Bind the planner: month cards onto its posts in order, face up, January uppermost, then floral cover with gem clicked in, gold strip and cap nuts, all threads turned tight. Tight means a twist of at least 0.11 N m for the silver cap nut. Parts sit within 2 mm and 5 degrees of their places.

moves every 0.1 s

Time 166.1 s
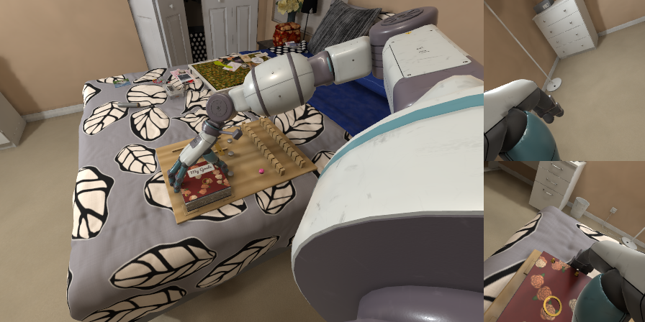C545 R465638368506599492409502458119t521472644i530644646m507643648e586539378 L322556236500600500586500450119t522514652i530370654m506370654e380577144 E440545

R500501500t501498498i500500499m500501498
Rt496496497i500504496m500505495
Rt499492495i499509491m500508493
Rt500494496i499508492m499507494
Rt502497498i500504496
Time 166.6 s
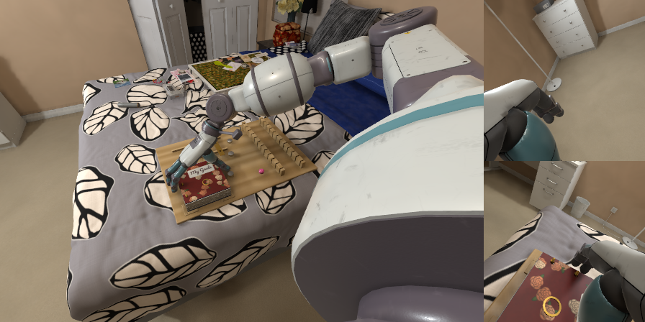C545 R465639368506599492410502457119t521464639i530651638m506650640e586538378 L322556236500600500586500450119t522514652i530370654m506370654e380577144 E440545

hold
Ri500499502
R500497500
R500491500
R500485500
R500480500
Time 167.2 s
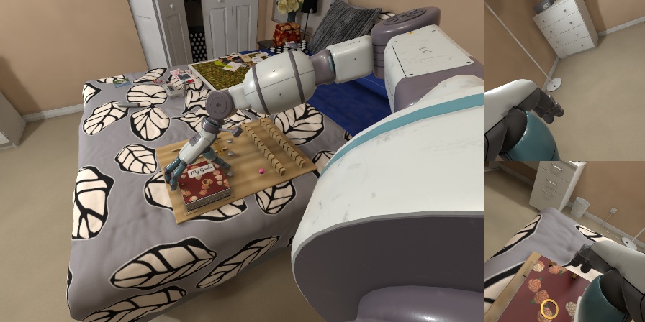C545 R465635368506599492410502457119t521464639i530651640m506651640e587539377 L322556236500600500586500450119t522514652i530370654m506370654e380577144 E440545

R500479500
R500480500
R500486500
hold
R500499500500500500500
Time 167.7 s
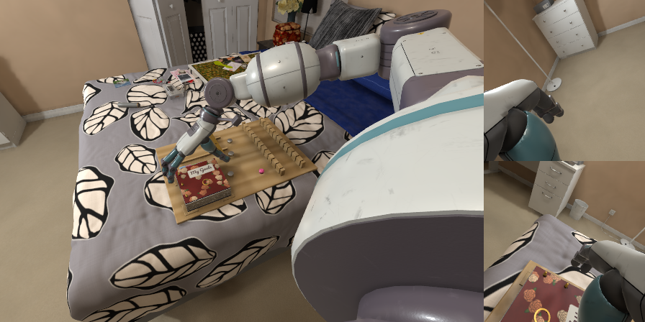C545 R465627368506599492410502457119t521464639i530651640m506651640e590539376 L322556236500600500586500450119t522514652i530370654m506370654e380577144 E440545

hold
hold
Rt500501501i500499501m500499501
Rt500505504i497495505m500486504
Rt500512508i494487509m500434495
Rt499518510i493482511m502415471
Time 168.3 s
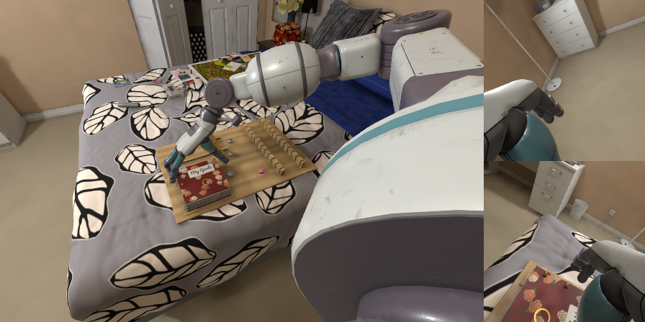C545 R465627368506599492410502457119t521469643i527646644m505628644e590539376 L322556236500600500586500450119t522514652i530370654m506370654e380577144 E440545

Rt498518509i494484509m503427454
Rt501511506i497490505
Rm501490482
Rm500497492
Rm500498494
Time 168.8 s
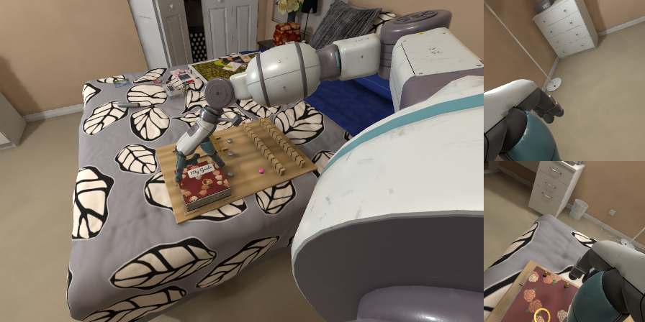C545 R465627368506599492410502457086t522486651i521629653m508555597e590539376 L322556236500600500586500450119t522514652i530370654m506370654e380577144 E440545

R503500501500502500500t500505502i500491502
R511500504501507500500t499508502i500487502
R524500508502513501500t500511501i500486501m500500499
R538500512502521501500t500511500i500488500e554519470
R549500516503527501500t500509500i500490500e564522458
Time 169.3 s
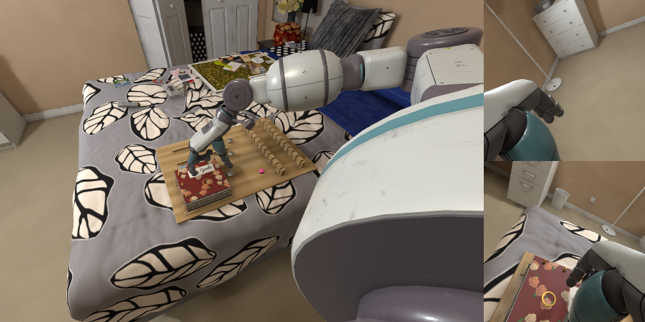C545 R476628372504600493402502479063t522499655i522612654m508554593e603544369 L322556236500600500586500450119t522514652i530370654m506370654e380577144 E440545

R557501518504532501500t500505499i500490498
R560500519504534501500t499503498i500489492
R563500520504535501500t500505500i502489487
R560502520504534500500t500509500i503491484e552519438
R552506517504529500500t501509498i503491488e538514448
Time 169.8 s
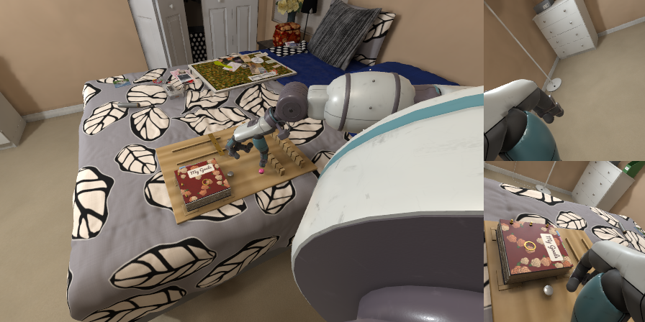C545 R506628382499600498407500537045t521508653i524593639m508554593e635556339 L322556236500600500586500450119t522514652i530370654m506370654e380578144 E440545

R540513513503523500500t501510492i502491494e525511461
R526522509502516500500t501511485i500497498
R515527506502509499500t502511482i500497500
R509526504501505499500t501510487i500497500
R505519502501503499500t501509494
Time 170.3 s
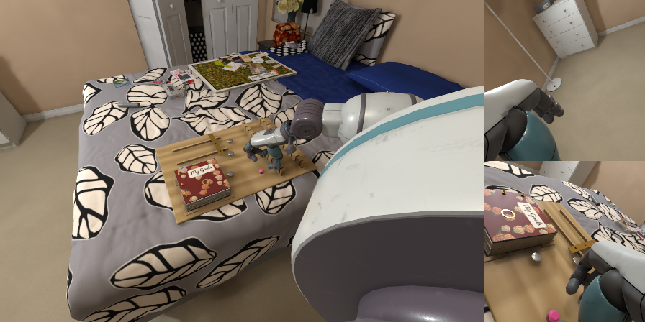C545 R517639386499600501418499557024t524525634i525586635m508554593e643561327 L322556236500600500586500450119t522514652i530370654m506370654e380577144 E440545

R503510500t500499502i500499500
Rt500499501i500497499m500500498
R500500500500500500500t500497499i500499500m501500500
Rt500502497m500500501
Rt500505498m500500501
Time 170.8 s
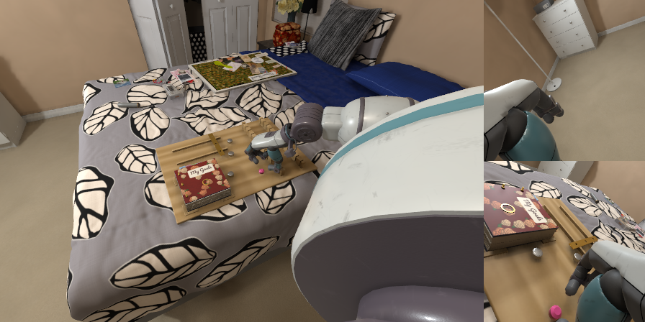C545 R518641386500600501418499557022t524526633i525584635m509554593e643562327 L322556236500600500586500450119t522514652i530370654m506370654e380577144 E440545

Rt500505499
R499504500t500505500
R499511500t500501500i500498499m500500499
R499516500499500501500t500499500i500501500m499500500
R500516500t500501500m499500500
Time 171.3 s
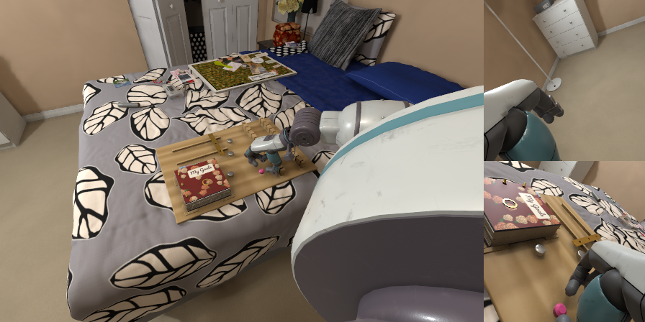C545 R517644386499600501418499557017t524531633i526583635m508554593e642563327 L322556236500600500586500450119t522514652i530370654m506370654e380577144 E440545

R501514500i500501500m500500501
R500511500t500500501m501500500
R500508499t500502500i500496500
R500504500t500505500i500495500
hold
